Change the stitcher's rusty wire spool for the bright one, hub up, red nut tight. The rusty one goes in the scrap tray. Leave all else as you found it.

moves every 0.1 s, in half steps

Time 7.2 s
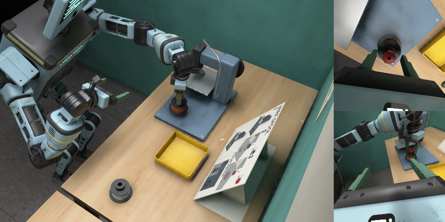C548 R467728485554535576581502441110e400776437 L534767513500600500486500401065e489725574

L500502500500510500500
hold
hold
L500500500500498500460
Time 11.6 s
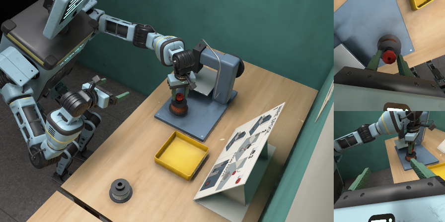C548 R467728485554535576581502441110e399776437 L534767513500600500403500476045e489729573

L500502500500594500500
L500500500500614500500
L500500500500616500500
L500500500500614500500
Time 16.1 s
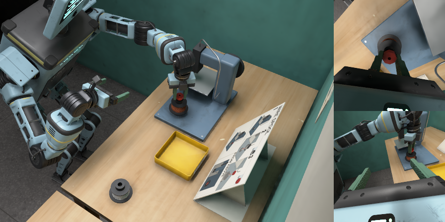C548 R467728485554535576581502441110e399776437 L534767513500600500595500530034e490725575

L498498499501386498500
L498498499501386498500
L498498499501386498500
L498498499501386498500
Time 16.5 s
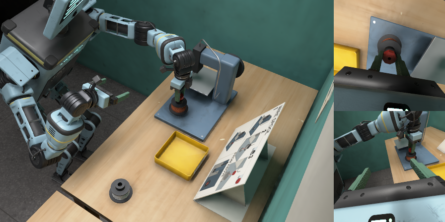C548 R467728485554535576581502441110e399776437 L534767513500600499540501592034e490725575

L498498499503386499500
L498498499503386499500
L498498499503386499500
L497498498503386499500e496508495
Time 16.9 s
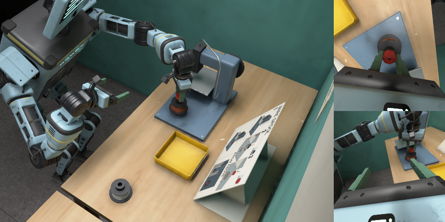C548 R467728485554535576581502441110e399776437 L534767513500600499457501590034e490726575

L497498498503386499500
L497498498503386499500
L497498498502386501500
L498498499502386501500
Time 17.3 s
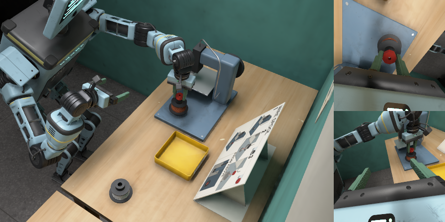C548 R467728485554535576581502441110e399776437 L534767514500600499404501528034e490727575

L499498497502386501500
L499498497500420500500
L499498497500466500500
hold
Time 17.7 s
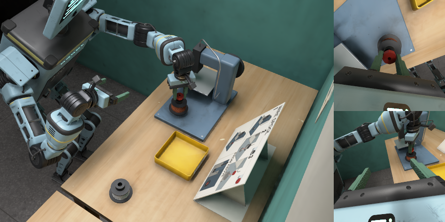C548 R467728485554535576581502441110e399776437 L534767514500600500404500471034e490728574

hold
L499498497500500500510
hold
hold
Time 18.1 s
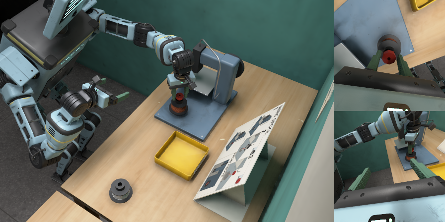C548 R467728485554535576581502441110e399776437 L534767513501600500405500470044e489727574

hold
L499500502500514500500
L500500500500558500500
L500502500502596501500
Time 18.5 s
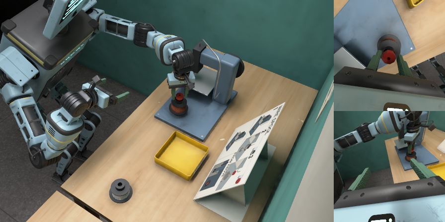C548 R467728485554535576581502441110e399776437 L533767513501600500402500479044e489727574

L500500500502612501500
L500500500499614502500e501488505
L502500501499614502500
L502500501500614500500
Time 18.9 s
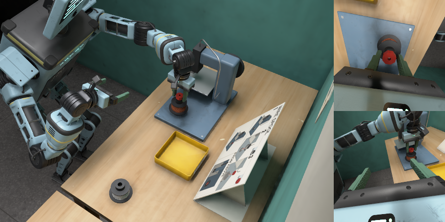C548 R467728485554535576581502441110e399776437 L534767513500600500425500566044e489725575

L498500499500614500500
L498500499500614500500
L500500500500616500500
L502500501500614500500
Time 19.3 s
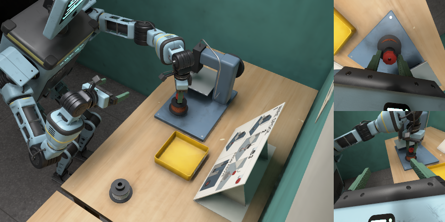C548 R467728485554535576581502441110e399776437 L533767513500600500501500600044e490725575

L500500500499614502500
L500500500499614502500
L500500500500614500500
L500500500500614500500
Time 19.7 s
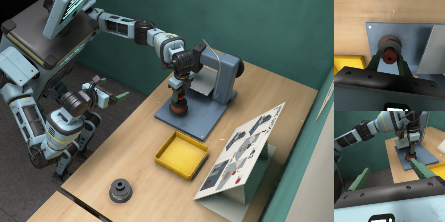C548 R467728485554535576581502441110e399776437 L534767513500600500576500565044e490724575

L500500500500614500500
L500500500500614500500
L500500500502614501500
L500500500502614501500
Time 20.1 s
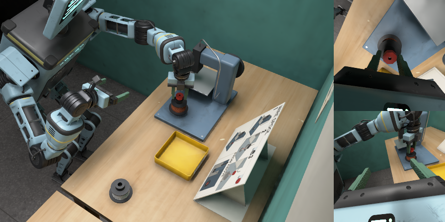C548 R467728485554535576581502441110e399776437 L534767513500600500599500485044e490724575

L500500500499614502500
L500500500499614502500
L500500500500616500500
L500500500500614500500
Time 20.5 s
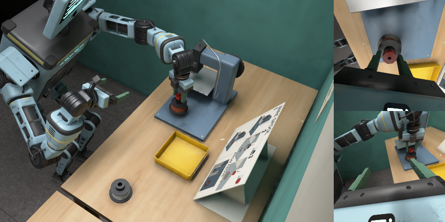C548 R467728485554535576581502441110e399776437 L533767513500600500553500415044e490724575

L500500500500614500500
L500500500502614501500
L500500500502606501500
L500500500499566502500
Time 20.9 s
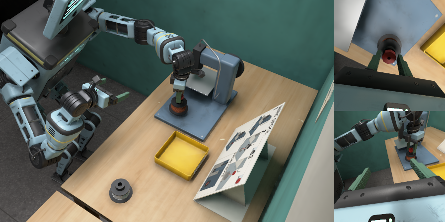C548 R467728485554535576581502441110e399776437 L533767513500600500473500404044e489723575

L500500500499524502500
L500500500500504500500
hold
hold
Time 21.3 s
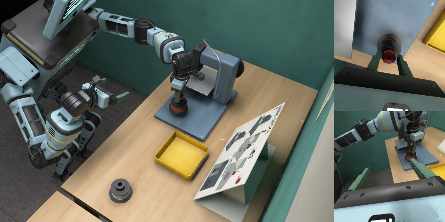C548 R467728485554535576581502441110e399776437 L533767513500600500463500407044e490723575

L500500500500500500460
L500500500500500500460
L500500500500500500460
L499500497500500500490
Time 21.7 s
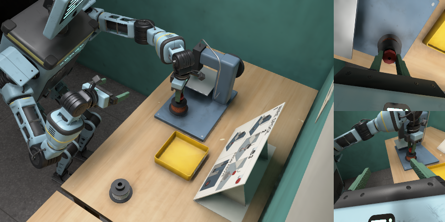C548 R467728485554535576581502441110e400776437 L534767513500600500463500407035e490723575

L499500497500492500490
L499500497500452500490
L499500497500410500500
L499500497500390500500
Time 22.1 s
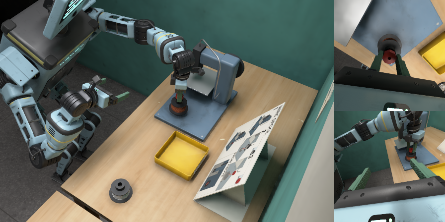C548 R467728485554535576581502441110e399776437 L534767513500600500506500400035e489723575

L499500497501386498500
L498500499501384498500
L500500500501384498500
L500500500501386498500
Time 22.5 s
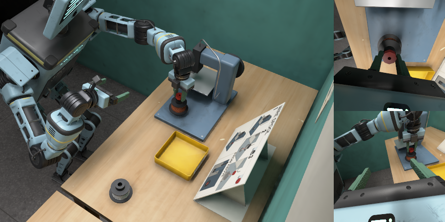C548 R467728485554535576581502441110e399776437 L534767513500600500580500440035e489723575

L500500500501384498500
L498500499501386498500
L498500499501386498500
L498500499501386498500
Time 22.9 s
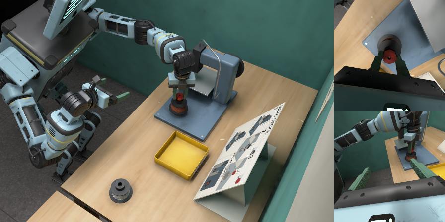C548 R467728485554535576581502441110e400776437 L534767513500600499598500521035e489724575

L498500499501386498500
L497500501501386498500
L497498501501386498500
L497498501503386499500
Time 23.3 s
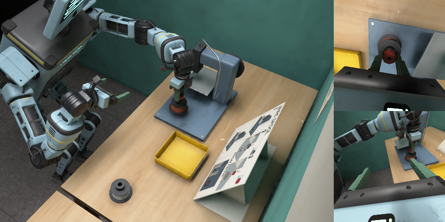C548 R467728485554535576581502441110e399776437 L534767513500600499548501588035e490724575

L497498501503386499500
L497498498503386499500
L497498498503386499500e496508495
L497498498503386499500
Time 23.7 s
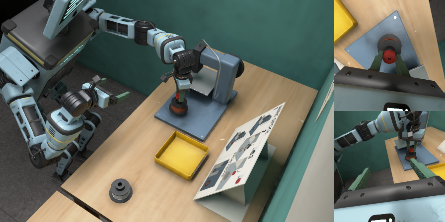C548 R467728485554535576581502441110e400776437 L534767513500600499476501597035e490725575

L497498498503386499500
L497498498503386499500
L497498498502386501500
L497498498500384500500
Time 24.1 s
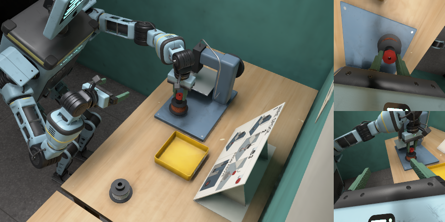C548 R467728485554535576581502441110e400776437 L534767514501600500406501535035e490726575

L498498496500384500500
L498498496500390500500
L498498496500424500500
L498498496500468500500
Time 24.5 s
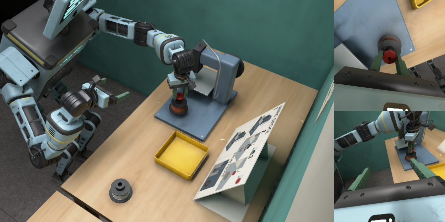C548 R467728485554535576581502441110e400776437 L534766514500600500404500471035e490726575

hold
hold
L500500500500500500500
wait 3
L498500499500500500510
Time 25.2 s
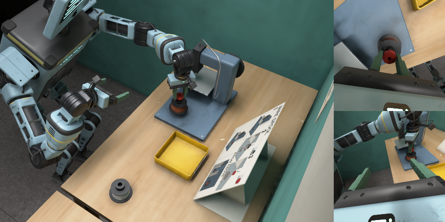C548 R467728485554535576581502441110e400776437 L534766514500600500405500469035e490726575

hold
hold
hold
hold
L501500498500530500500
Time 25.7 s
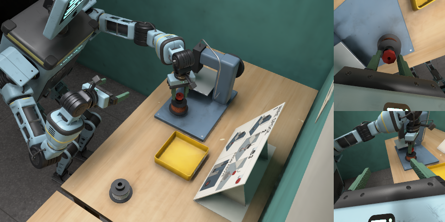C548 R467728485554535576581502441110e400776437 L534767514500600500404500472045e490726575

L501500498500572500500
L499498497500598500500
L500498500500608500500
L500500500500614500500
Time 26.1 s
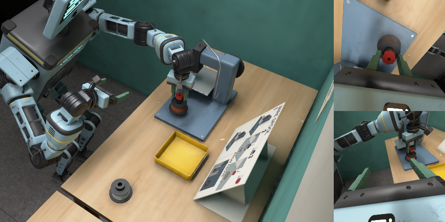C548 R467728485554535576581502441110e400776437 L534766513500600500410500543045e490725575

L500500500500614500500
L500500500501614503500
L500500500501614503500
L501500498500616500500
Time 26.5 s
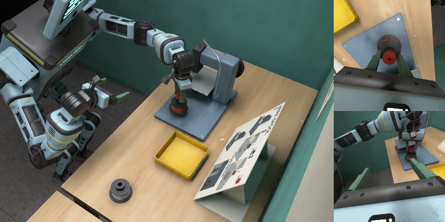C548 R467728485554535576581502441110e400776437 L533766513500600500474500596045e489725574

L501500498498616499500
L500500500500614500500
L500500500500614500500
L500500500499614502500
